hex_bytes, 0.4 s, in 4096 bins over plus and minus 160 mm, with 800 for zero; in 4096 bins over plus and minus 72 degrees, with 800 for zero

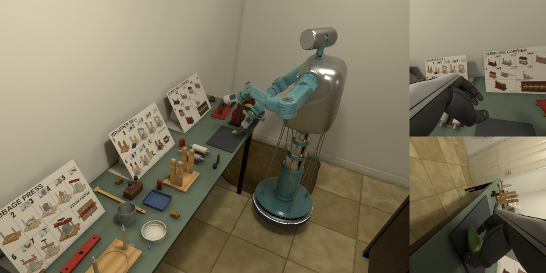R 308 1153 1769, -48 85 23, -42 0 -91, 30, tips 14 16 124, 15 78 125, 7 43 74. L 199 898 1656, -3 87 50, 100 0 6, 22, tips 15 -28 124, 21 -65 125, 4 -65 125. Base. Camera 1175, 4 56 83, 100 -7 0

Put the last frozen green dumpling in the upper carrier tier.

7F97FA7F4800800800CA97FF85180080479E7FE800800800800800800800800800C5B800800800800800800800800800800800800
